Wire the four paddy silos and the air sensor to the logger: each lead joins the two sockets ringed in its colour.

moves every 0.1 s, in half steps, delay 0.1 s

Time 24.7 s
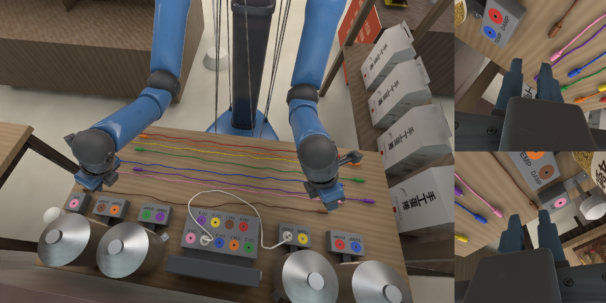C560 R406647309456590501459481411020e451622380 L572650292544588480486529595020e562633375

R420516525519484524500 L517534501526508477500
R420524525520482525500 L515536502526508477500
R425534522520482525500 L514540503520510476500
R431546521519484524500 L511542503515514475500
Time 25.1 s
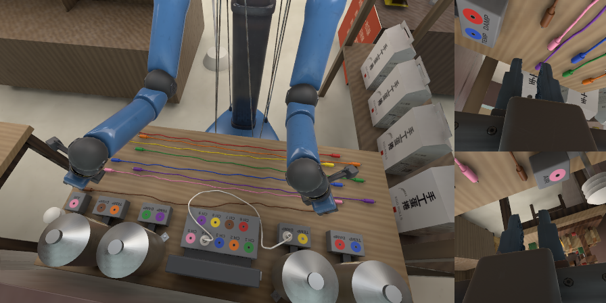C560 R386653315438578508476491403020e447625384 L576660293560580493497511599020e560631372

R445562517518484522500 L509544504514516473500
R457570514514486519500 L509546504512514474500
R470562511508492514500 L509548504507510481500
R481544507504496507500 L509544504504506491500
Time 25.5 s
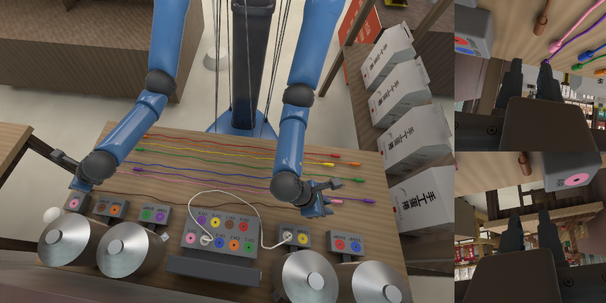C560 R376665318428568510486499401020e446627387 L578669293572569494508501600020e558632374

R492520502 L507528503
R498506501
R500500500
L500498500500500500500
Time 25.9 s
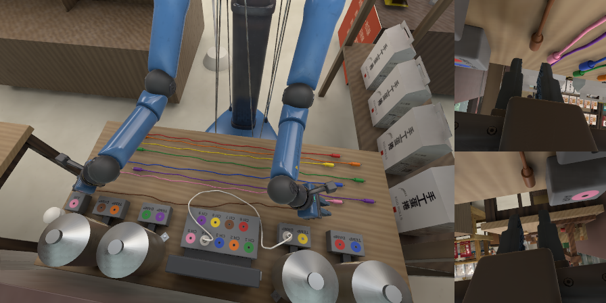C560 R374670318426567510487500401020e446628388 L579674294574567493509500600020e558632375

hold
R503500498500500500492
R519506493
R533514489
R525536492
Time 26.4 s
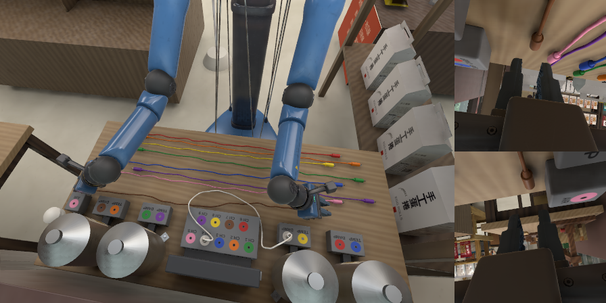C560 R377671317426567510487500401020e448627387 L579674294574567493509500600020e558632374

R510554497
R500550500
R498534501500500500508
R499516503
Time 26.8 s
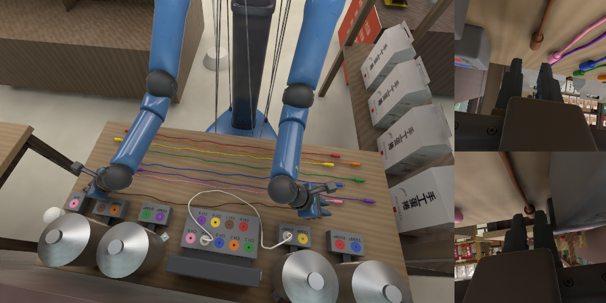C560 R379680316426567510487500401012e448626385 L579674294574567493509500600020e558632374

R503504505
R505500511
R503500517
R502500522
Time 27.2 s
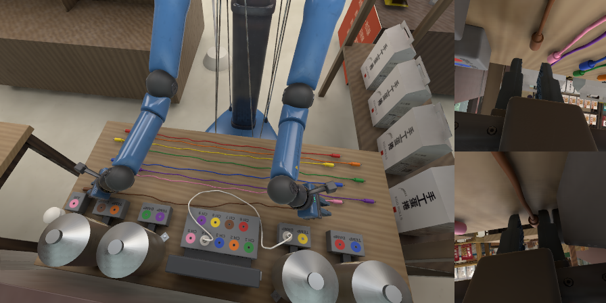C560 R380682318426567510487500401020e448628387 L579674294574567493509500600020e558632374

R501494521500498500500
R497474511500496500500
R491454501500492500500
R479458492500486500500
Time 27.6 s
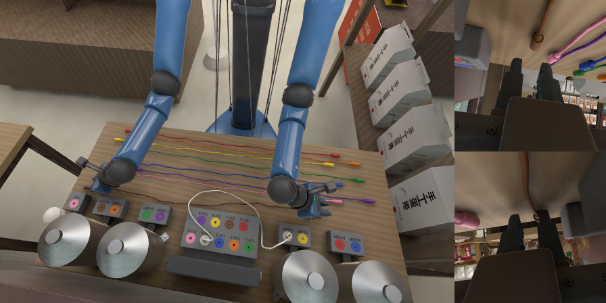C560 R380680321426567509488500401020e449632391 L579674294574567493509500600020e558632374

R468478489500482500500
R476490491500486500500
hold
R500500500
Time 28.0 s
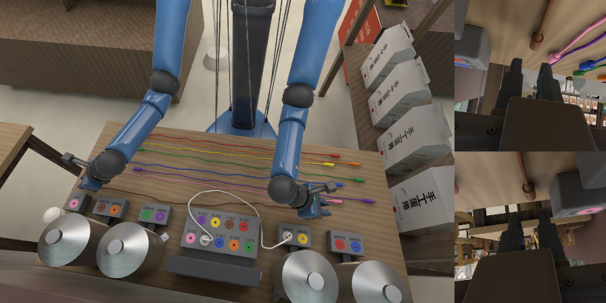C560 R374673319426567500500500400020e447633394 L579674294574567493509500600020e558632374

hold
hold
hold
hold
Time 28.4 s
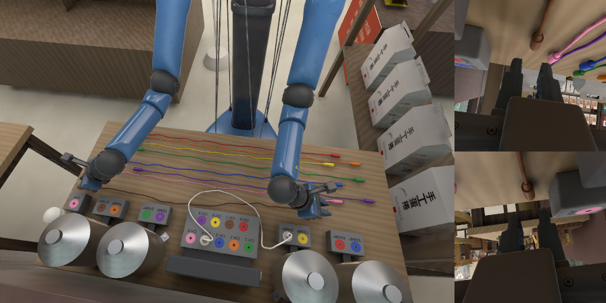C560 R374674319426567500500500400020e447633394 L579674294574567493509500600020e558632374

R501500502
R501500502
R500500500
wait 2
R500520496500502500500 L504520502
R499540494 L506540506
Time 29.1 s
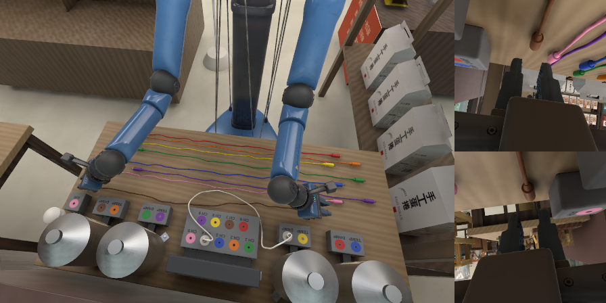C560 R374674320426567500500500400020e447633394 L579674294574567493509500600020e558632374

R500540496 L505540504
R499528498 L503528501
R500512500 L500514500
hold
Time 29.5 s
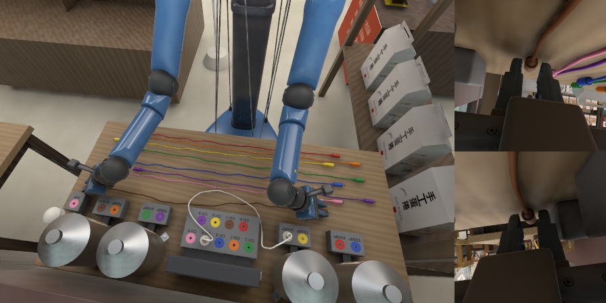C560 R374682318426567501499500400020e447631392 L580682294574567493509500600020e559633375

hold
R500500500500500500480 L500500500500500500480
hold
hold
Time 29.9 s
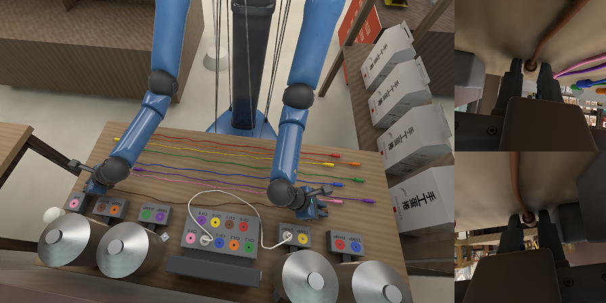C560 R374682319426567501499500400020e447631392 L580682294574567493509500600020e559632375

hold
hold
hold
hold
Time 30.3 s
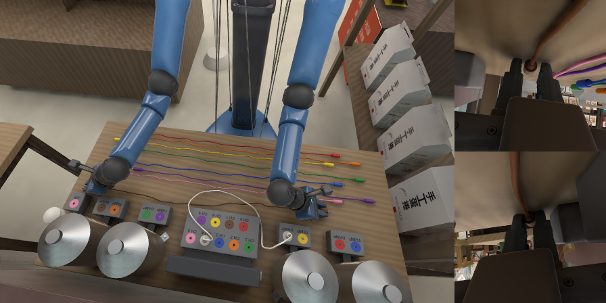C560 R374682319426567501499500400012e447631392 L580682294574567493509500600020e559632375

hold
hold
hold
R500474500496504498500 L493474500498498504500
R499448503493508492500 L485446498495496508500
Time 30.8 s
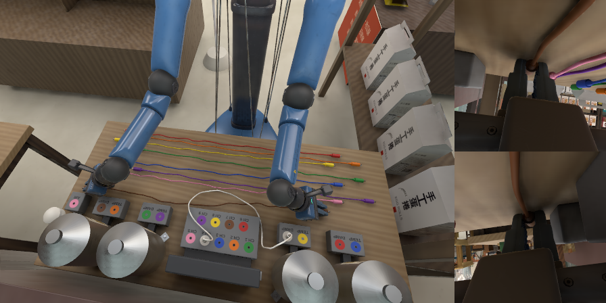C560 R374680318426567501498499400012e447631392 L579680294573568493509501600012e559633375

R499442503488514484500 L482428497491490517500
R499448503482518478500 L480422498489486525500
R498450501479520477500 L479422496487484529500
R498454501479520477500 L476428496484486528500
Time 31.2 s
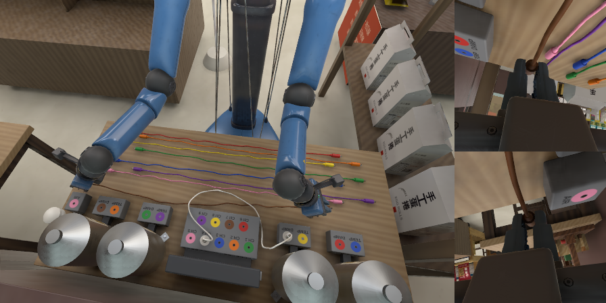C560 R374669319435576501486489402012e445630392 L575665294563577493501508600012e559632374

R499454498479520477500 L472436496477490523500
R500452500481520476500 L466444497473492521500
R503454498481520476500 L458452497473494521500
R504454495478520476500 L453460496474494523500
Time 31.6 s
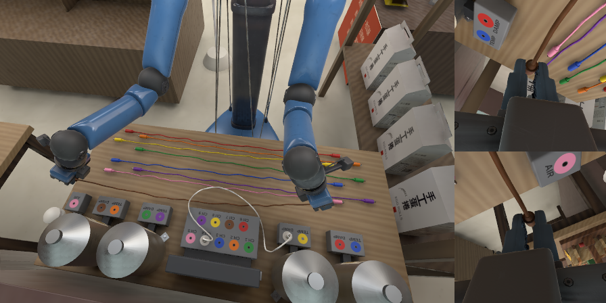C560 R374659319450586497469478408012e440627390 L568652293549585482490525596012e559632374

R508456493478520476500 L449468493476492526500
R510458489481520476500 L446476493480490529500
R517464485481520476500 L444482492485490530500
R520466483479520477500 L443486490488488531500
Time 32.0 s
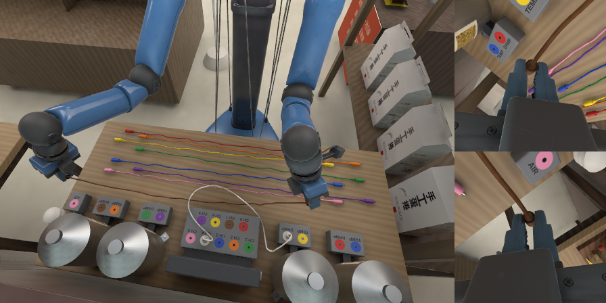C560 R377649316467594488448471420012e434622388 L555645291530590469476538589012e558632375

R523472479479520477500 L441490491494486532500
R526476477480520475500 L439492492497486534500
R527480475480520475500 L438492491502486534500
R528486473479520477500 L435492490504486533500
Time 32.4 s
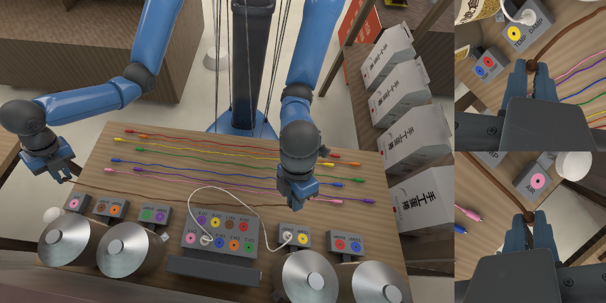C560 R382644312480596479433471432012e432620387 L543643289513594469459534585012e557631373

R529492475479520477500 L430494489504484530500
R529494475478520476500 L426492489503484531500
R528498473478520476500 L427492491495484531500
R529502475479520477500 L429494491490484530500
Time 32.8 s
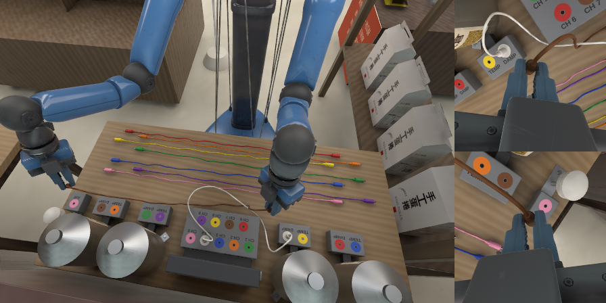C560 R388642306492593465418474448012e431621387 L527642287494596471442520579012e554626369

R528508476479520477500 L430496493485484530500
R526514477479520477500 L432498492485484530500
R522524482478520476500 L434506491485484530500
R515532486478520476500 L438518493485484530500
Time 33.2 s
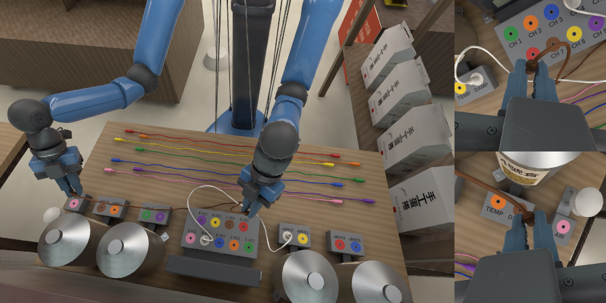C560 R394645300502587452408483466012e432624390 L512641285477589460429513569012e552628372

R508538493479520477500 L447536494485484530500
R504544500479518477500 L461554498487486529500
R501556502483516480500 L481572500488488523500
R501566502486514485500 L496580500491492517500
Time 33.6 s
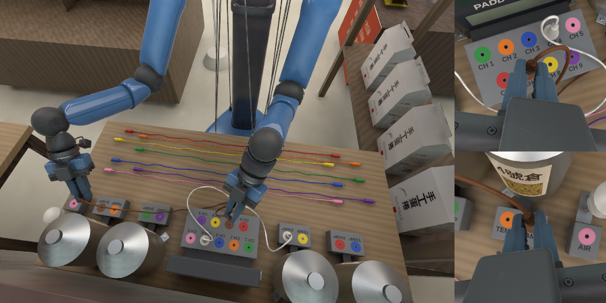C560 R396654299509578438402496481012e434630397 L501651284464578449420503560012e552635380

R498558501 L503564501
R498544501 L503542501
R500522500500500500500 L503522501
hold
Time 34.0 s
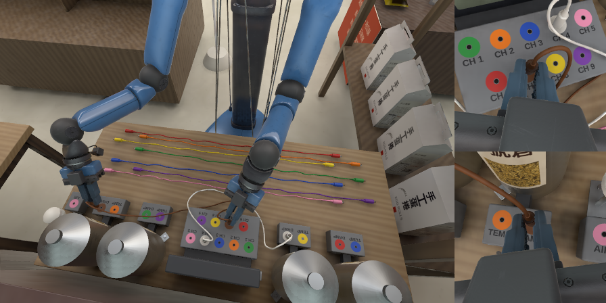C560 R395666299509574434401500486012e436634402 L501664284462575446418500558012e555639386

R501498502
L501498502500498500500
L500498500
hold
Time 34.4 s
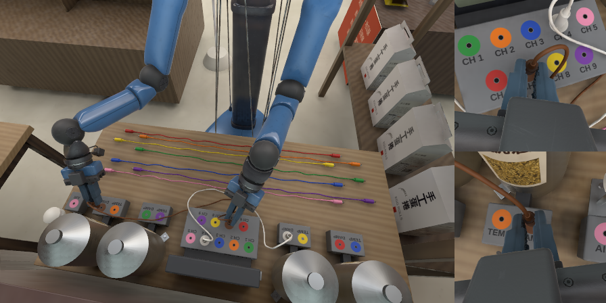C560 R396666299509574434401500486012e436634402 L502664284462575445418500557012e556639387

R500502500 L500500500
R500512500 L500510500500502500500
R502520499 L498520501
R502524499 L500524500
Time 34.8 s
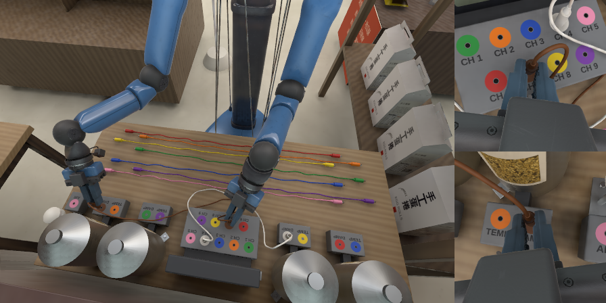C560 R396669299509574434401500486012e437635402 L501666284462575446418500558012e556640387

R500524500 L500524500
R499536503 L500534500
R499548503 L500546500
R499548503 L500542500
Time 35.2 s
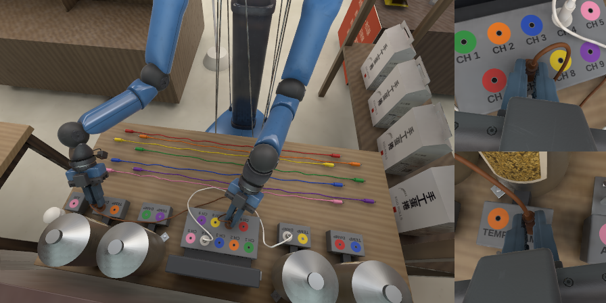C560 R396671299509572431401499486012e437635403 L501669284460572443418500558013e556640388

R500536500 L500534500
R502516499 L500514500
R502498499 L500496500
R500496500 L500494500
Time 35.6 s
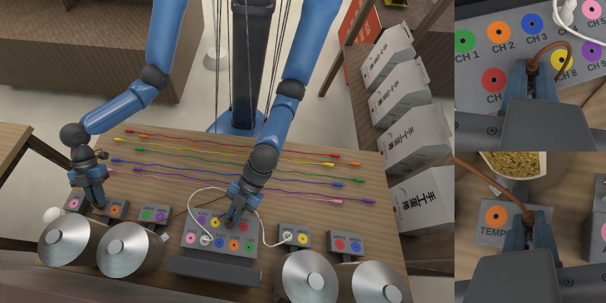C560 R396672299509574433401500486012e437635403 L501669284461574445418500558012e556640388

L498496501
R500498500
L498496501498500501500
hold
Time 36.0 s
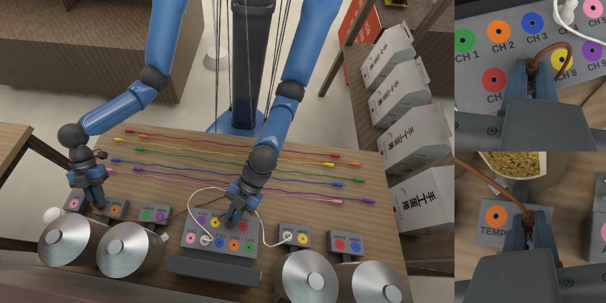C560 R396671299509574434401500486012e437635403 L501669284462575445418500557012e556640388

hold
R500498500500500500510 L498498501500500500510
R500500500500500500508 L500498500500502500508
hold
hold
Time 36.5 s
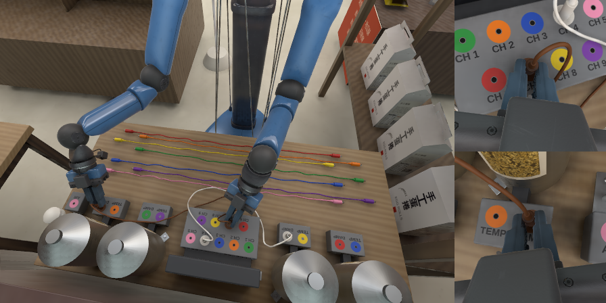C560 R396671299509574434401500486022e437635402 L501669284462575446419500558015e556640387

hold
R499496503 L502498503
R499480517 L510480517
R496464533501498502500 L520458530501500497500
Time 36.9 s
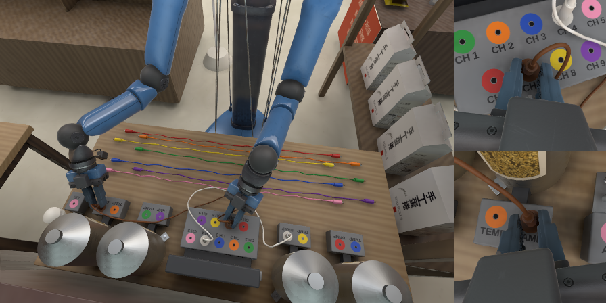C560 R395671300509575434401500486020e437635403 L502668284461575446419500558020e556640388

R497452537507494508500 L527438537504506488500
R497450534515488514500 L526426538508512479500
R497456525521484520500 L522424533512516474500
R499464517522482522500 L523430526515518470500
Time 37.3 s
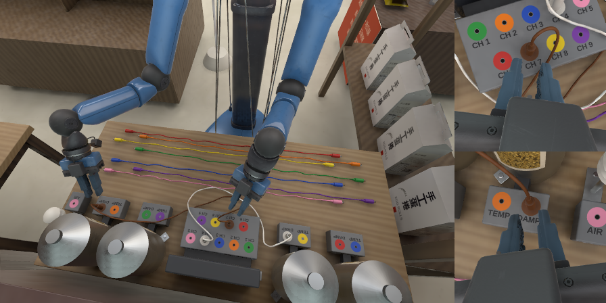C560 R395660307507580440402494480020e436635403 L507654292467581451423507563020e555639386

R499466514522482522500 L534442521514518468500
R501466513522482522500 L552454520514518468500
R502466515522482522500 L569470517512518469500
R502464515522482522500 L578484513507518470500
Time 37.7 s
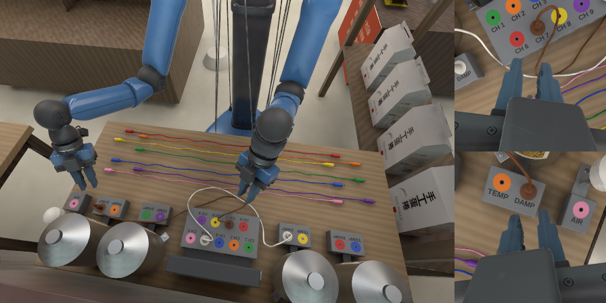C560 R394654310501589453407484467020e436632399 L514643297479590462433515573020e553635380

R500466516522482522500 L582498511497518469500
R499470517524482520500 L582506509490518468500
R496472521521482520500 L577508507492516467500
R495478526521482520500 L571508506495514468500
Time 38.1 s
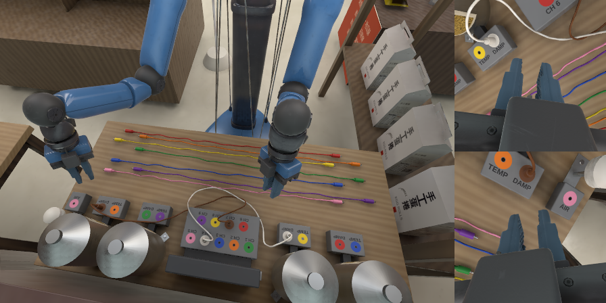C560 R394646314490595471418476449020e436627392 L534642299497592462451532581020e558637382

R493486530521482523500 L567508506498514466500
R492492533520482525500 L564508506500512465500
R493504535520482525500 L561508505503512466500
R491510531519482524500 L560510506507512465500
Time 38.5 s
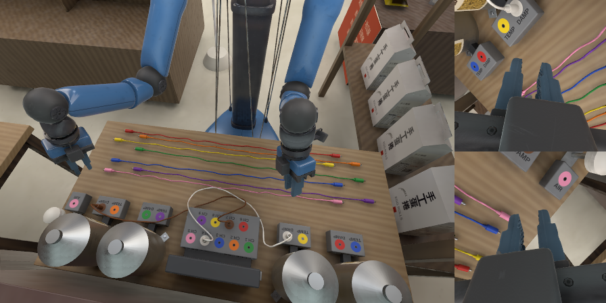C560 R393643321476596483431471434020e440629392 L549644300517590460470543585020e560639385

R491516531521482520500 L561508505510510466500
R490520530523484519500 L561508505513510467500
R491526527526484519500 L561510505515510467500
R493530523526482519500 L560512503516508469500
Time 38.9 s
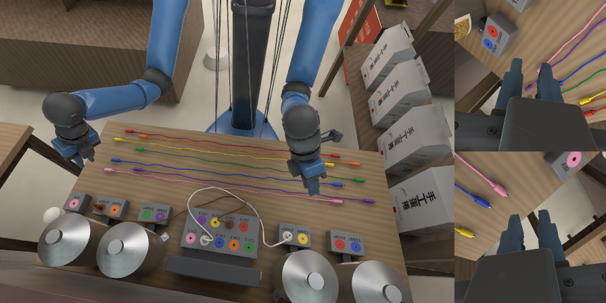C560 R391647328463593495445474421020e443632394 L563646301536586465489541590020e561640385

R494532520524482520500 L560514503520508471500
R495534519522484522500 L563516504524508474500
R498536515521482523500 L561522505525506476500
R498538513521482523500 L560532503528504476500
